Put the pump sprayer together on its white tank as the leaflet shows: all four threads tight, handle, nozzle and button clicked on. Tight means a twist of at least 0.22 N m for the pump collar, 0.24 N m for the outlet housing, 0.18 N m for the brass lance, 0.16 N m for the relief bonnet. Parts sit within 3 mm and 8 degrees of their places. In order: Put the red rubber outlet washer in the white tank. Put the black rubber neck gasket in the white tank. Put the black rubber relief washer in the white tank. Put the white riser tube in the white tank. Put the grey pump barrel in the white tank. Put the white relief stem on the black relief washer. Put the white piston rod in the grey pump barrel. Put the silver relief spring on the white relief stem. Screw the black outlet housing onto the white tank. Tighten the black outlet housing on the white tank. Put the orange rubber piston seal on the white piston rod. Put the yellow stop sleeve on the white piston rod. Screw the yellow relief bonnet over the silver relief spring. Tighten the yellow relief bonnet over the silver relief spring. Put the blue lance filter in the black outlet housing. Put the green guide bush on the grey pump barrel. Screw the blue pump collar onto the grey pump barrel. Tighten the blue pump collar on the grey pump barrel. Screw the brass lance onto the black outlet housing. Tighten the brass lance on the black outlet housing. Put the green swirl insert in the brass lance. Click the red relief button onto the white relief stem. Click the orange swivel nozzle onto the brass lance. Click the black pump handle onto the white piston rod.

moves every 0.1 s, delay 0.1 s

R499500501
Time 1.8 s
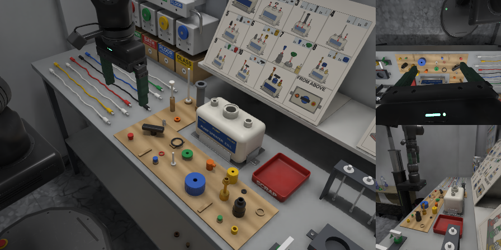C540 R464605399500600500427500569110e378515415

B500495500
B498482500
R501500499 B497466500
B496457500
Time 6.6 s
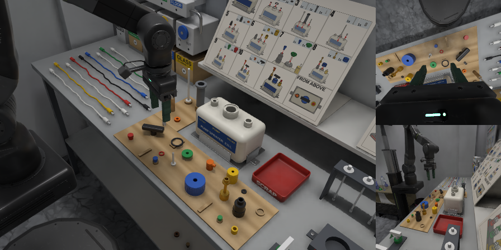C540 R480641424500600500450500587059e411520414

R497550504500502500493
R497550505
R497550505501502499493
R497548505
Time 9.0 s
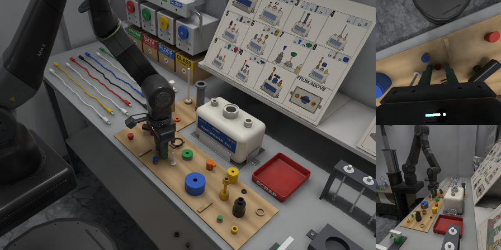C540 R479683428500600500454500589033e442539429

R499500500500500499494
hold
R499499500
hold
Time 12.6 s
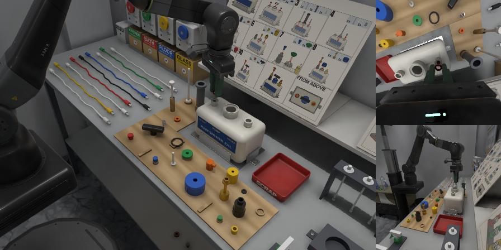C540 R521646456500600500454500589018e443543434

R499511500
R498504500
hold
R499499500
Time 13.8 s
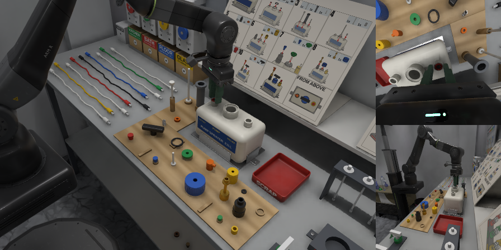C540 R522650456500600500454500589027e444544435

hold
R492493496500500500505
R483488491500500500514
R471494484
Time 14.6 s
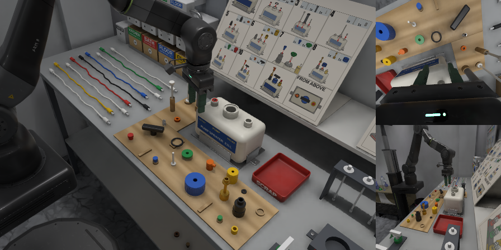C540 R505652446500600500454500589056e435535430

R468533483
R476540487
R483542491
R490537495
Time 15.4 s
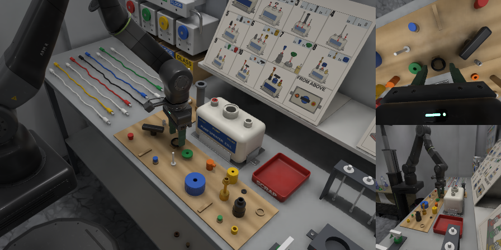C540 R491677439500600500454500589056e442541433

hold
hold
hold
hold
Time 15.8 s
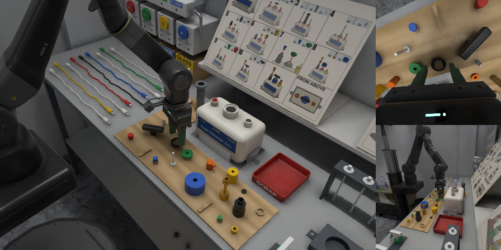C540 R491677439500600500454500589056e442541432

R499504500
R499509501
R500509501
R500506500
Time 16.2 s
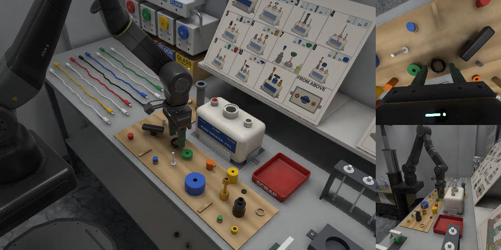C540 R491680440500600500454500589056e443542434

hold
hold
hold
R499499500500501500493
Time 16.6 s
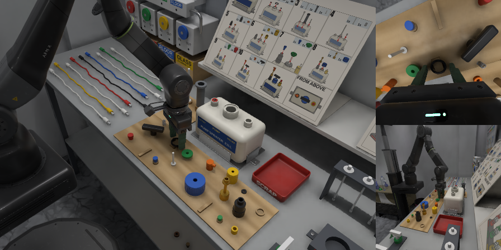C540 R491681439500600500454500589056e444543434

hold
hold
hold
hold
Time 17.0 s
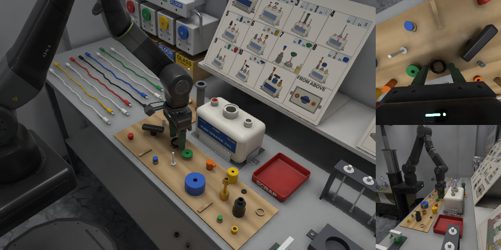C540 R491681439500600500455500589049e444543434

R499500500500499500493
hold
hold
R499499500500501499493
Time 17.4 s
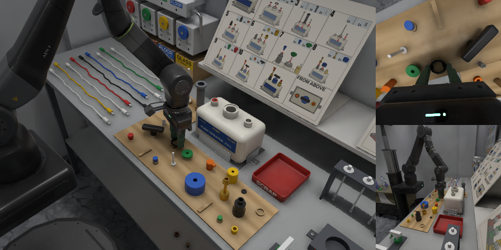C540 R491681439500600500454500589042e444543434

hold
R499499500500500500500
R499499499
hold
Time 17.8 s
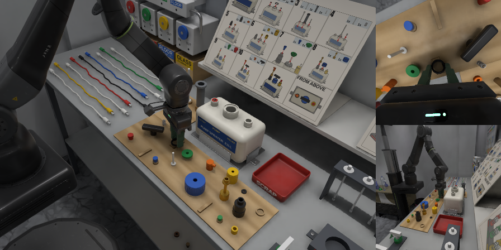C540 R491681439500600500455500589035e444543434

hold
R499499500500500500493
hold
hold
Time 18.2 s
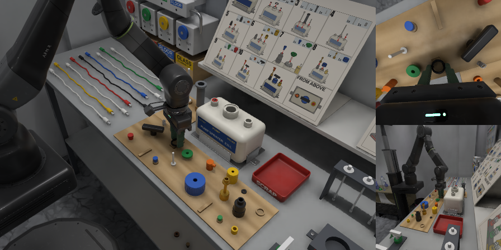C540 R491681439500600500455500589035e444543434

R499500500500500500504
R499500500500500500508
R499500500500500500490
R499499500500500499493
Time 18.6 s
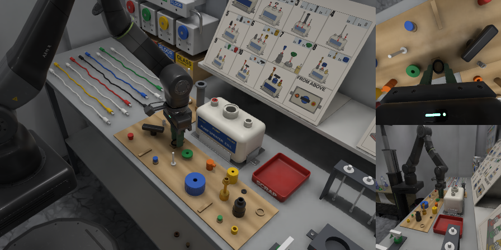C540 R491681439500600500455500589030e444543434

hold
hold
hold
R499500500500500500493
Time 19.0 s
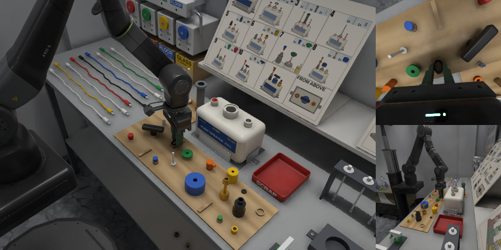C540 R491681439501600500455500589023e444543434

hold
hold
hold
R499500500500500500493
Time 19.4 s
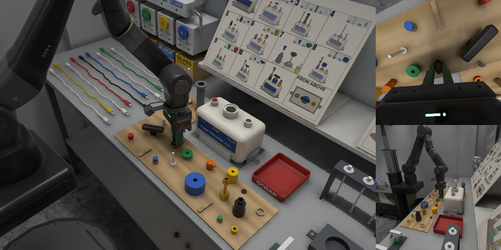C540 R491681439500600500455500589019e444543434

hold
hold
hold
R500486500
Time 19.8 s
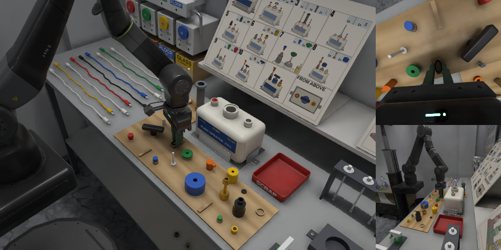C540 R491681439500600500455500589018e444543434

R501472500
R504460500
R509455500
R517454501
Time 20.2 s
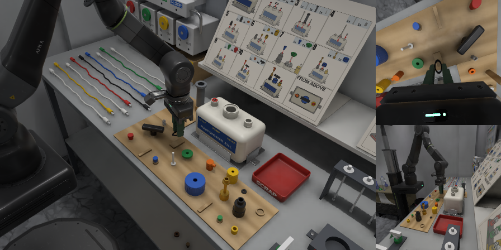C540 R494666440501600500455500589018e436535429

R524457502
R530463503
R536467503
R541474504
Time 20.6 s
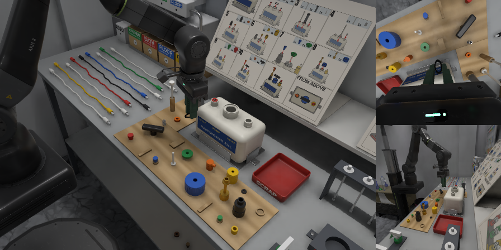C540 R504652441500600500455500589018e434533427

R543479504
R545484504
R544486504
R537489503
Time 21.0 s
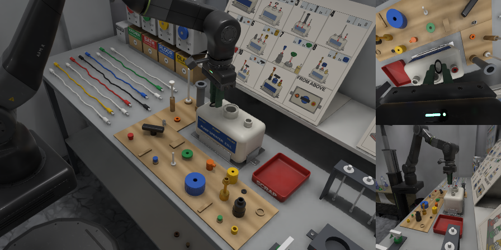C540 R523643442500600500455500589018e442539427

R526492502
R513495501
hold
R499499500
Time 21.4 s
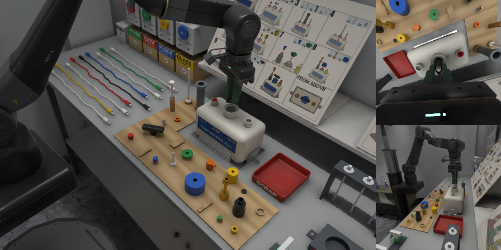C540 R533640443500600500455500589018e449545428

hold
hold
hold
hold
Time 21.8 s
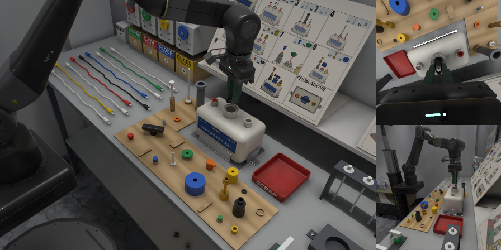C540 R533640443500600500455500589018e449545428

R499510500
R499520501
R499520501
R499511500
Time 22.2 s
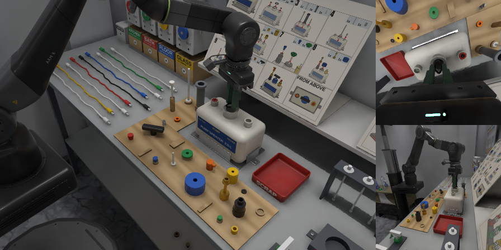C540 R533646443500600500455500589018e450547429

R498504499
hold
hold
hold
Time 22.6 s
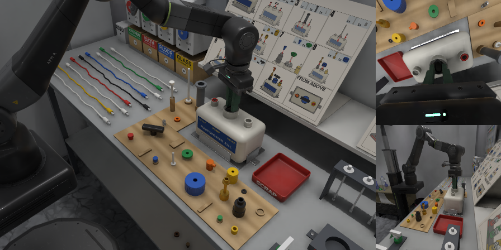C540 R533648443500600500455500589018e451548429

hold
R499499500500500500532
hold
hold
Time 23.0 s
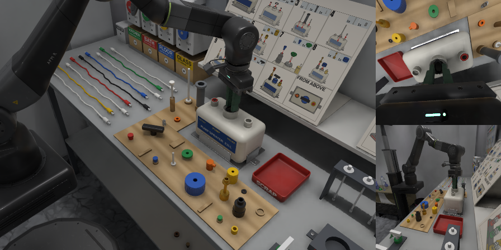C540 R533648443500600500455500589018e451548429

hold
hold
hold
hold
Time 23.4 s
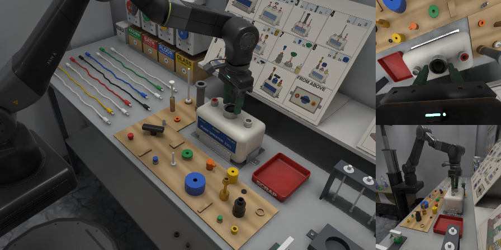C540 R533648443500600500455500589050e451548429

hold
R499488497500504500500
R499478492500508500495
R501480480500512500500
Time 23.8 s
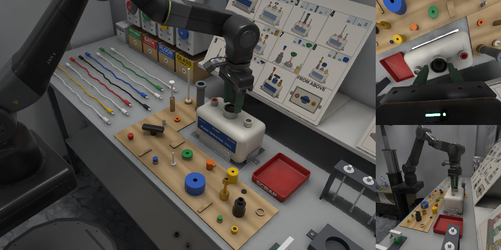C540 R533644442500600500460500592050e450546428

R503491468500515500493
R505501459500517500496
R505506455500518500495
R504509453500518500500
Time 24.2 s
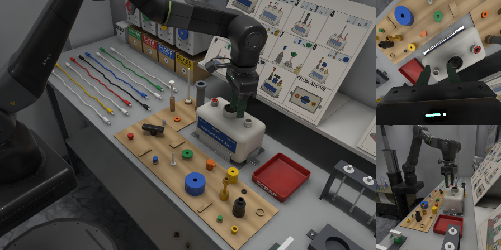C540 R536643426500600500483500599038e452545420

R504510454500517500496
R504512457500517499500
R504514460500517499497
R503518464500517500500
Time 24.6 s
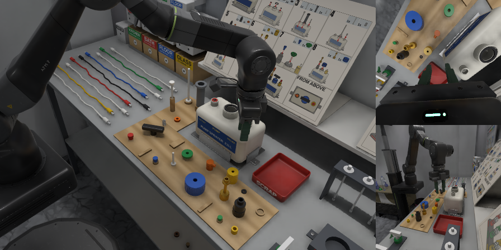C540 R538648409500600500505500600031e454547414

R503522468499516500500
R503528472499512500500
R502533475500507500500
R501541480500503500500
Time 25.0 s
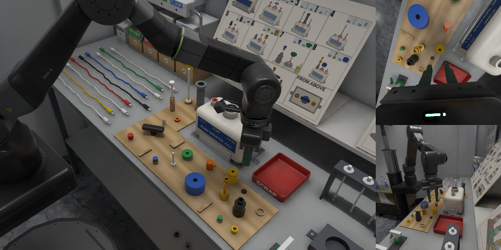C540 R539659396500600500526500597031e460551407

R500545485
R499540492
R499530496500500499500
R499515499
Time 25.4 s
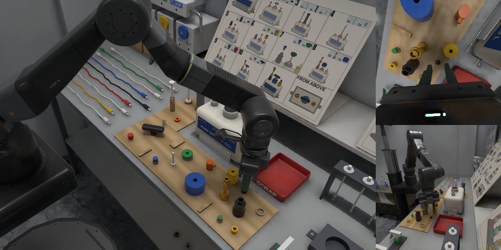C540 R540678390500600500527500596031e468562404

hold
R499499500
hold
hold
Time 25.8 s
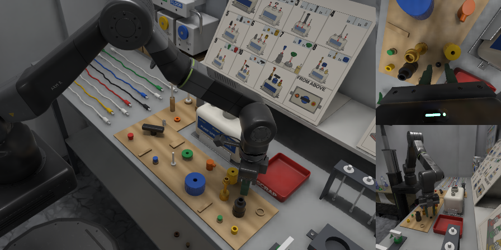C540 R540679390500600500527500596031e468563404

hold
hold
hold
R498504500
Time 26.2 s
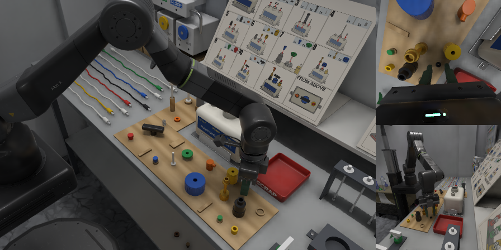C540 R540679390500600500527500596031e468563404

R498509500
R499509500
R499505500
R499502500
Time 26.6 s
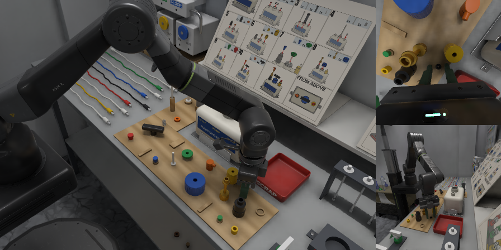C540 R540683390500600500527500596031e470565404

hold
hold
hold
hold
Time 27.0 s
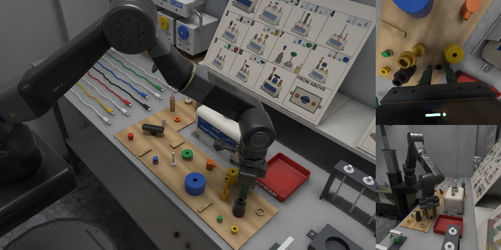C540 R540683390500600500527500596031e470565404

hold
hold
R498498500
hold
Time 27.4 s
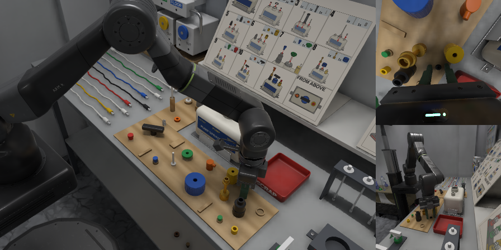C540 R540683390500600500527500596031e470565404

hold
hold
R499499500500500500493
R499500500
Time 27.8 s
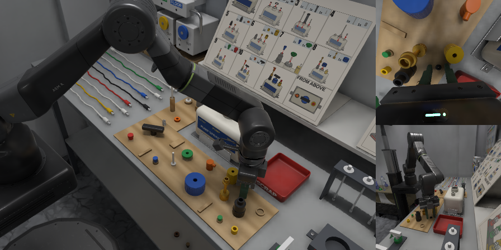C540 R540683390500600500527500596031e470565404

hold
hold
R499499500500500500493
hold
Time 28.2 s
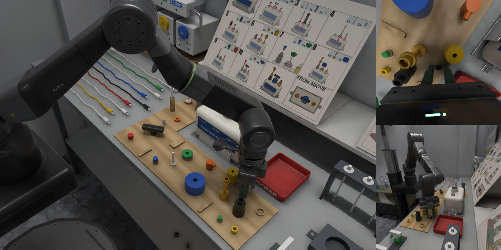C540 R540683390500600500527500596017e470565404

hold
hold
R499499499500500500497
hold
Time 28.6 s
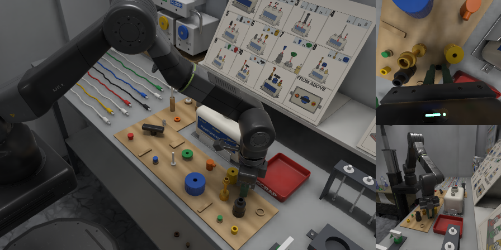C540 R540683390500600500527500596016e470565404

hold
hold
R499499500500500499494
hold
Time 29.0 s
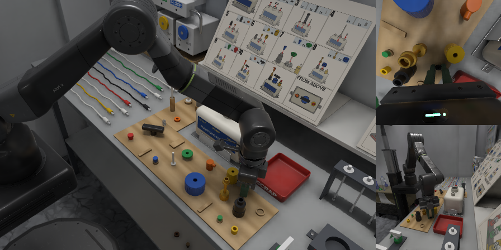C540 R540683390500600500527500596015e470565404

R499499501500500500494
R499499500500500500504
hold
hold
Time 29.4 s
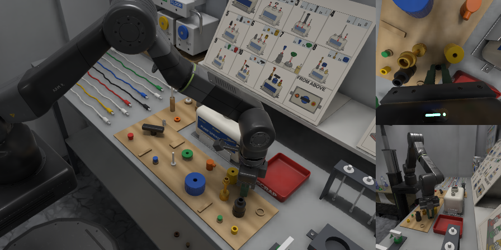C540 R540683390500600500527500596015e470565404

hold
hold
hold
hold
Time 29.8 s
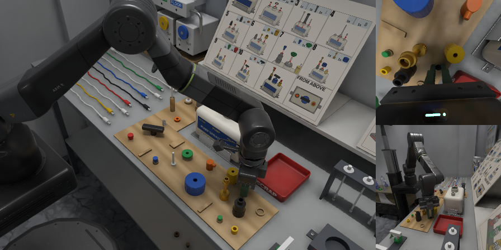C540 R540683390500600500527500596015e470565404

hold
hold
hold
R499483502
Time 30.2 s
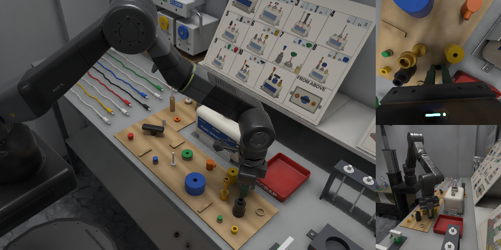C540 R540683390500600500527500596015e470565404

R499467504
R500454510
R501451517
R502453527
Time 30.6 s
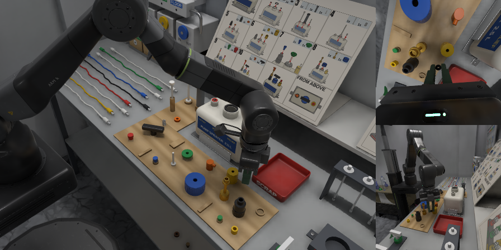C540 R541666394501600500527500596015e464556406

R503458535
R504465542
R504471547
R505475549
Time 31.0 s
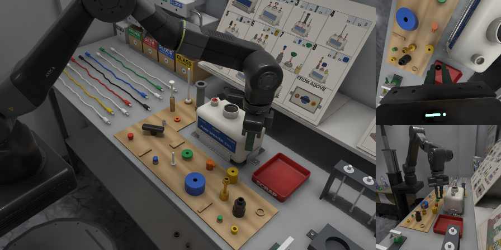C540 R542651411500600500527500596015e459551414

R505476548
R504480540
R502485530
R501491517
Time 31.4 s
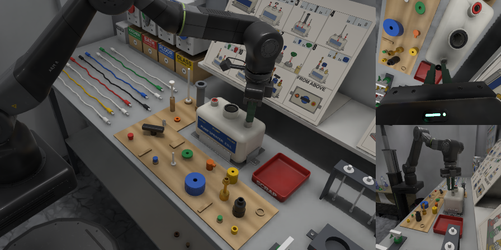C540 R545643429500600500527500596015e457552422

hold
hold
hold
hold
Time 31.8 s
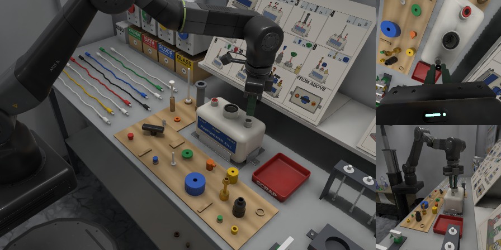C540 R545642430500600500527500596015e457552423

hold
hold
R498510500
R498520500
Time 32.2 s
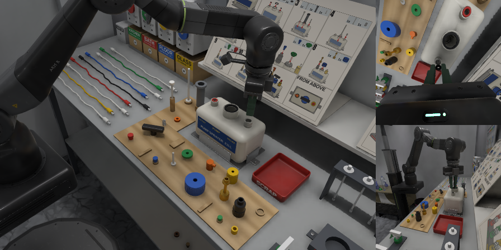C540 R545642430500600500527500596015e457552423

R498519500
R499510500
R498503500500500500500
hold
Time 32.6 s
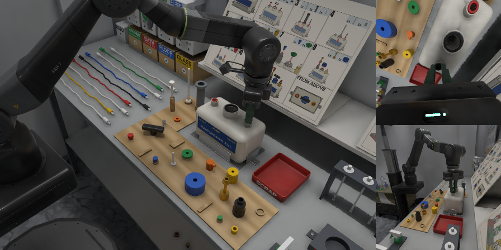C540 R545650430500600500527500596015e459554423

R499499500
hold
R499499499500500500514
R498499499500500500509
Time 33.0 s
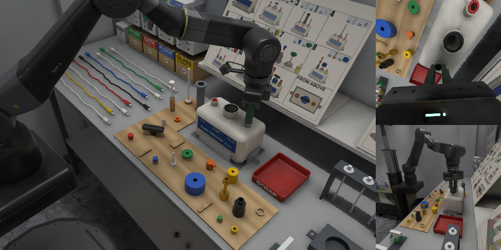C540 R545650430500600500527500596015e459555423

hold
hold
hold
hold
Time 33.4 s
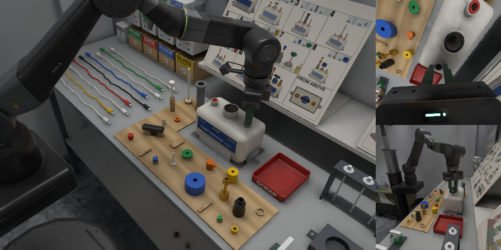C540 R545650430500600500527500596024e459554423

R495486504
R489474510500500500503
R475477522
R464491532500500500504
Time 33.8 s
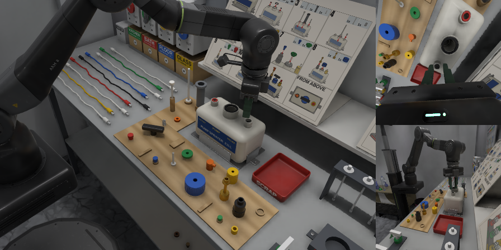C540 R540643434500600500527500596024e454549425

R459500537
R458503537
R458504537
R458503538
